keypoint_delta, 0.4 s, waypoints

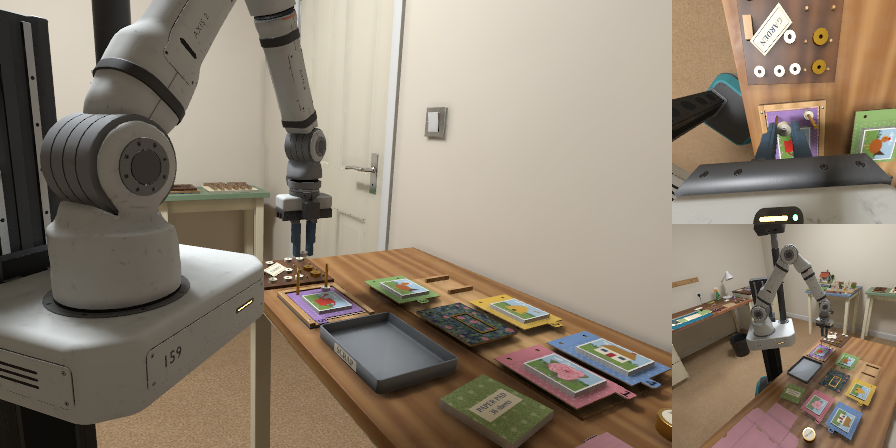R -60 260 898, 0 100 1, 88 -1 47, 19. Base. Camera 363, 1 22 98, 100 -4 0

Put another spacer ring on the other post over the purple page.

R500506469507500502493500494 B500500501
